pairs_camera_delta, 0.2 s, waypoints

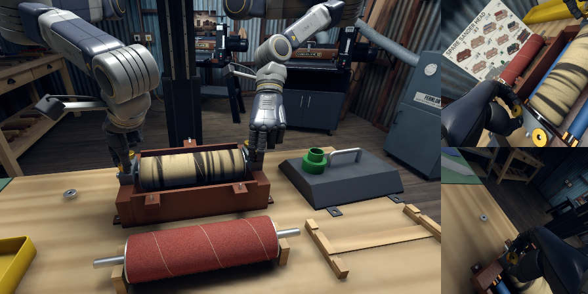R -208 37 497, 0 88 48, -57 -40 72, 18, tips 14 31 124, 24 64 125, 6 64 125, -10 43 56, -22 42 51. L 87 14 549, 1 88 48, 20 -47 86, 18, tips 15 -30 124, 24 -64 125, 6 -63 126, -10 -40 62, -21 -40 56. Base. Camera 397, 0 -88 -48

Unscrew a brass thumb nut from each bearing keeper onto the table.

R: position x=+0 y=+0 z=+0 grip=-15 thumb thumb_x=+2 thumb_y=+15 thumb_z=-4 index index_x=-2 index_y=-8 index_z=-2 middle middle_x=+1 middle_y=-6 middle_z=-3 ring ring_x=+0 ring_y=+0 ring_z=+0 little little_x=+1 little_y=+0 little_z=+0 | L: position x=+0 y=-2 z=-2 rotation rx=+0.0 ry=-4.8 rz=-2.6 grip=-15 thumb thumb_x=+1 thumb_y=-16 thumb_z=-5 index index_x=-1 index_y=+7 index_z=-2 middle middle_x=+0 middle_y=+7 middle_z=-3 ring ring_x=+0 ring_y=+0 ring_z=-3 little little_x=+0 little_y=+0 little_z=-1 | base forward=+0 left=+0 turn_left=+0.0
